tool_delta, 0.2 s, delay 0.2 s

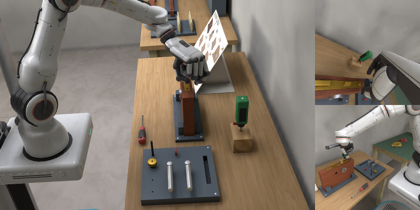R 74 780 1236, -1 97 -25, 87 -11 -48, 7, tips 24 47 154, 25 87 157, 9 62 99, -14 59 90, -31 58 81. Base. Camera 1021, -4 57 82, 100 8 0

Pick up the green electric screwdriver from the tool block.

R500505501500500500499t500500500i500500500m500500504r500499502l500499502 B500500500
